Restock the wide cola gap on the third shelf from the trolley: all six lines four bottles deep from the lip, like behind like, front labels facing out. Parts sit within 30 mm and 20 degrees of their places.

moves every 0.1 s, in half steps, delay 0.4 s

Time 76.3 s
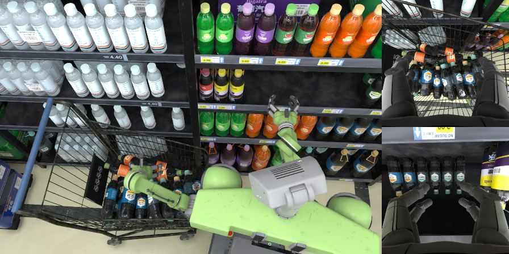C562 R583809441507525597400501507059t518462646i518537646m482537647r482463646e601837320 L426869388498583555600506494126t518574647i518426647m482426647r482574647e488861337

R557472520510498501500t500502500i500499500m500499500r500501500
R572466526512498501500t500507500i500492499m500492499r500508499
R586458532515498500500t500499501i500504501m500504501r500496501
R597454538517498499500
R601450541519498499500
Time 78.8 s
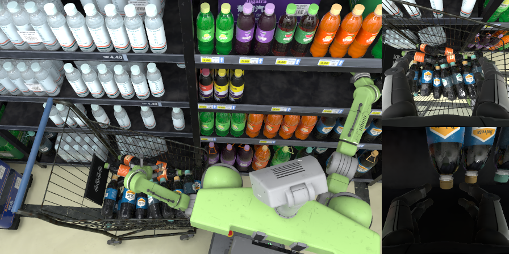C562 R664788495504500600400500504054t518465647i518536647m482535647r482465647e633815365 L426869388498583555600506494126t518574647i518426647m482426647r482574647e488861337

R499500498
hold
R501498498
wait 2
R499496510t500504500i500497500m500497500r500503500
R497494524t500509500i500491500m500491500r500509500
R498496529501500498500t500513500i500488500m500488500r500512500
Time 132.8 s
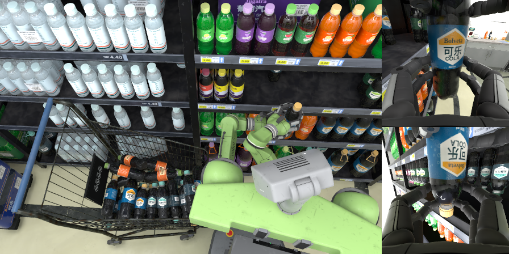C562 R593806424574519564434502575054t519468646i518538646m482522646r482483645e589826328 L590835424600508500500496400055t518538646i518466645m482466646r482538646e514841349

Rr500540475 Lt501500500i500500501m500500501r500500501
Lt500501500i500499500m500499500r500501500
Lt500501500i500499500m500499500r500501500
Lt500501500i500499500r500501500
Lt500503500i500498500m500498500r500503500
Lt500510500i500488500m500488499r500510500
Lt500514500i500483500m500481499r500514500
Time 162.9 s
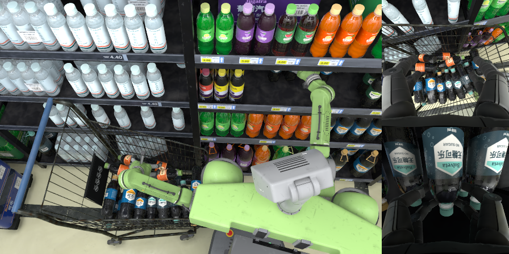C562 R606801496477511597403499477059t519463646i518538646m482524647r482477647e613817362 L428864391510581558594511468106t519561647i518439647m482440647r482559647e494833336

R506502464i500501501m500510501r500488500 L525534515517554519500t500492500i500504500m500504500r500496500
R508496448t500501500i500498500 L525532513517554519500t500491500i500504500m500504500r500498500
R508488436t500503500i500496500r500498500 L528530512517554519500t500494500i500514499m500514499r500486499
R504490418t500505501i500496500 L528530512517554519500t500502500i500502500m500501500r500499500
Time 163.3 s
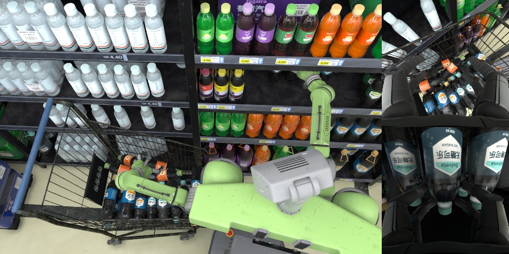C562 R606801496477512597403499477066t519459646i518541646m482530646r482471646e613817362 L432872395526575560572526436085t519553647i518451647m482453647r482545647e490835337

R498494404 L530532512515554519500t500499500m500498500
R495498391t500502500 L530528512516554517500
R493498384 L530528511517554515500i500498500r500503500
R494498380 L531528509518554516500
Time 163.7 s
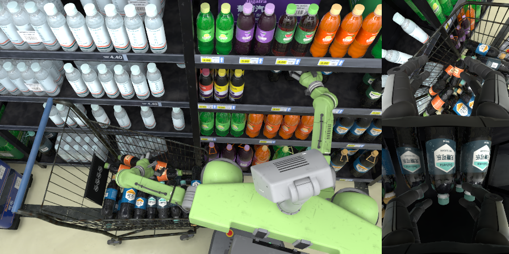C562 R607800482478512597403499478062t519461646i518539646m482538647r482463646e612824351 L439880399541572556533545417066t519545647i518462646m482462647r482537646e486838340

R491500383500500500500 L531528509520554516500
R479516398494510500500 L530528511520554516500
R464530419488522499500 L530528511520554516500
R456538448486530498500 L530528511519554514500
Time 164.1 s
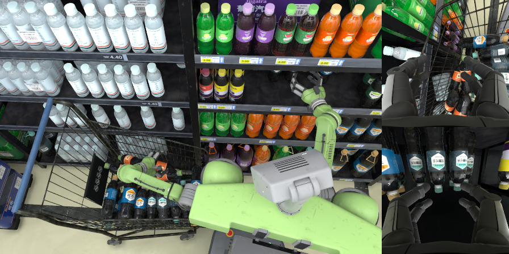C562 R606800462478512597402499478059t519463646i518538647m482538647r482463646e611830337 L444885401552571547499556417070t519543647i518457647m482457647r482542647e484839342

R459538470486532498500 L530528511519554514500
R467532485488528497500 L530526511519554514500
R478520490492520498500 L532524511517556513500
R491510493496510499500 L530522511518556511500
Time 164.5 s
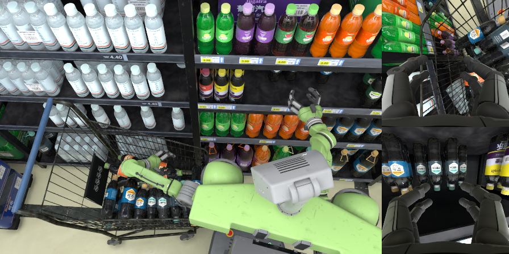C562 R601804443488517598401499488059t519463646i518538647m482538647r482463646e607834318 L451892403560572535462565434070t519543647i518457647m482457647r482543647e482840346

R499504496 L529520508516556511500e496492528
L525516507512550508500
L521512506510544507500
R501500496 L515508504509534505500
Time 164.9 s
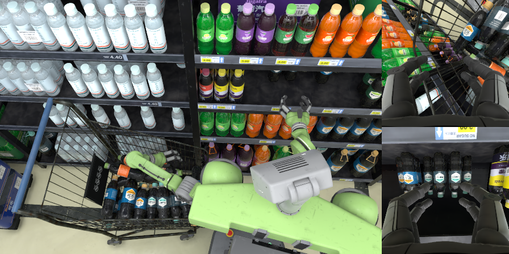C562 R595810440506525597400500507059t519463646i518538647m482538647r482463646e605834314 L458898406565574517432567469070t519543647i518457647m482457647r482543647e480841352

L510504501505524504500
L506500500504512501500
L504500499502506501500
hold
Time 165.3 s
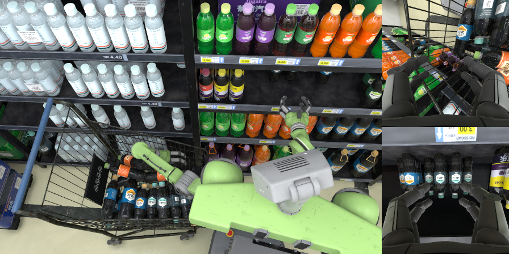C562 R595811440506525597400500506059t519463646i518538647m482538647r482463646e605833313 L462902407565576502424565498070t519543647i518457647m482457647r482543647e480840357

R501498496500502500500
hold
hold
hold
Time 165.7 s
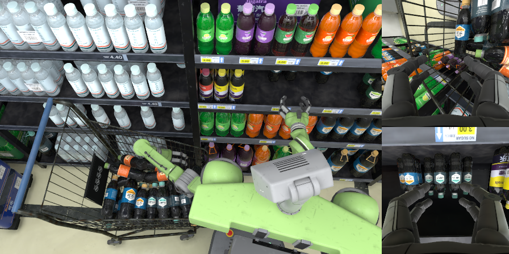C562 R595811440506525597400501506059t519463646i518538647m482538647r482463646e605833313 L463902407564576498424564504070t519543647i518457647m482457647r482543647e480840358

R503506497e500508500 L501504498e500508500
R503520497e500522500 L501518496e500520500
R502536499e500536500 L501534496e500534500
R501546498e501542498 L501546498e499544502
R501554498e501548496 L500554500e498550501
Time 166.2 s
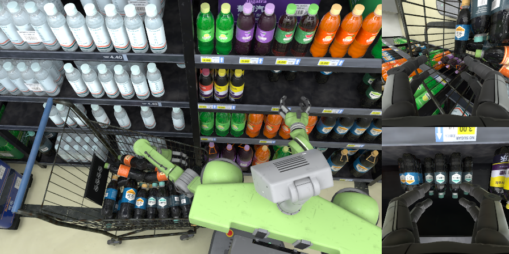C562 R595811440507525597400501507059t519463646i518538647m482538647r482463646e605833314 L463902407564576498424564504070t519543647i518457647m482457647r482543647e480840358

R501550496e501550498 L502550499e499550502
R503546497e500548500 L502546499e500548500
R503544497e500546500 L501544498e500546500
R501544496e499546502 L501544498e500546500
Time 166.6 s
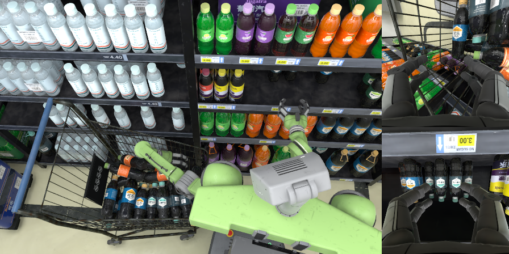C562 R595819440507525597400501507059t519463646i518538647m482538647r482463646e605842313 L463910407564576498424564504070t519543647i518457647m482457647r482543647e480849358

R501544498e499546502 L501544496e500546500
R501544498e499546502 L502544499e500546500
R502540499e499544502 L501540498e500544500
R503532497e499542504 L501530498e501540498
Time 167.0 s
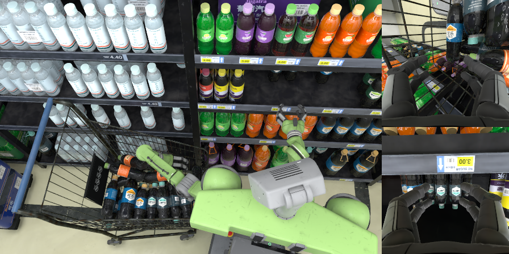C562 R595828440507525597400501507059t519463646i518538647m482538647r482463646e605850313 L463920407564576499424564504070t519543647i518457647m482457647r482543647e480856358

R501516496e499528504 L501516498e501526498
hold
hold
hold
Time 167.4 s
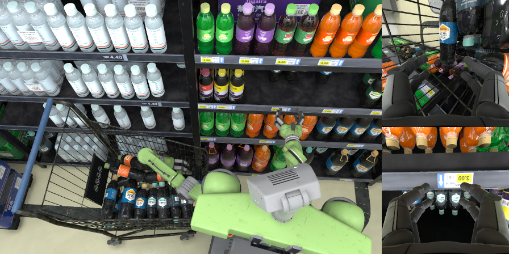C562 R595838440507525597400501507059t519463646i518538647m482538647r482463646e605859313 L463929407564576498424564504070t519543647i518457647m482457647r482543647e480866358

hold
R502500499
R502500499 L509506498
L519520497
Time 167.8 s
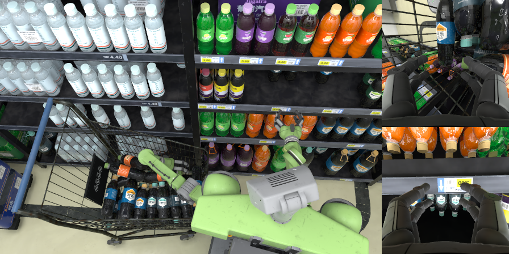C562 R595840440507525597400501507059t519463646i518538647m482538647r482463646e605863314 L463931407564576499424564504070t519543647i518457647m482457647r482543647e480869358

L532536497
L544550498498498501500
L549554497
L547552496
L540544497r500504501
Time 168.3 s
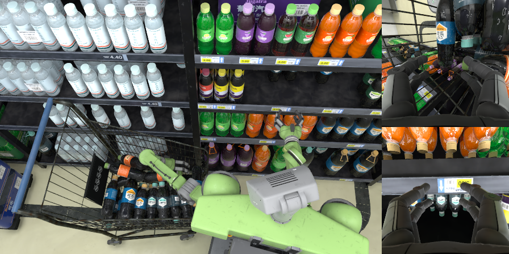C562 R595840440507525597400501507059t519463646i518538647m482538647r482463646e605863314 L465933407564576498424565504070t519543647i518457647m482457647r482543647e481870358

L532536497
L522526496r500505501
Lr500505500
Lr500505500
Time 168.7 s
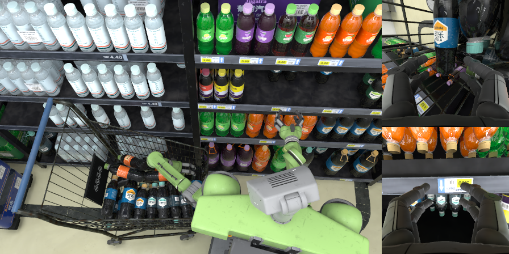C562 R595840440507525597400501507059t519463646i518538647m482538647r482463646e605863314 L475945407564577498423564503070t519543647i518457647m482457647r482540646e487876356

hold
Lr500505500
L503504497499500498500
L505506495
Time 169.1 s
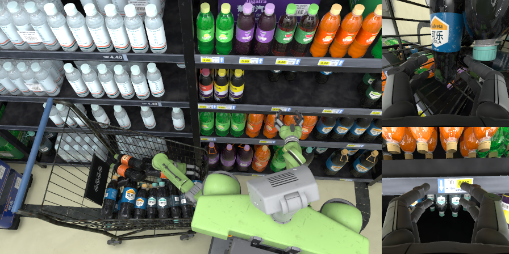C562 R595840440507525597400501507059t519463646i518538647m482538647r482463646e605863314 L478949407564577498423564503070t519543647i518457647m482457647r482541647e489877355

L508510494499500496500r500506500
L510510494
L508510494
L510512494
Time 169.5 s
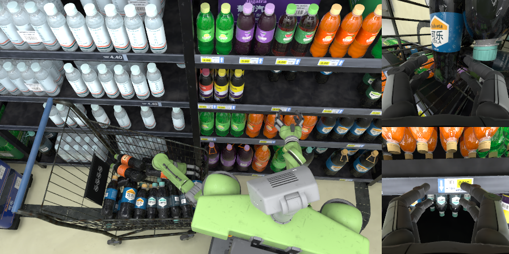C562 R595840440507525597400501507059t519463646i518538647m482538647r482463646e605863314 L478949407564577498423564503070t519543647i518457647m482457647r482542647e489877355

L512514493r500505499
L513514491
L508510494
L507508496
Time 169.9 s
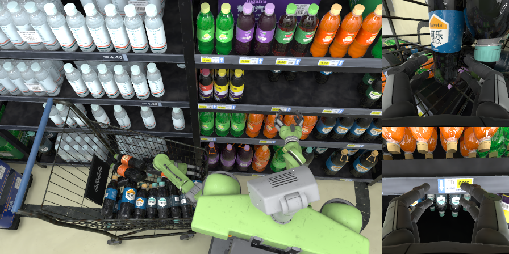C562 R595840440507525597400501507059t519463646i518538647m482538647r482463646e605863314 L479951407564577499423564504070t519543647i518457647m482457647r482542647e489877355

L509508496
L510510494
L510512494r500502500
L510510494
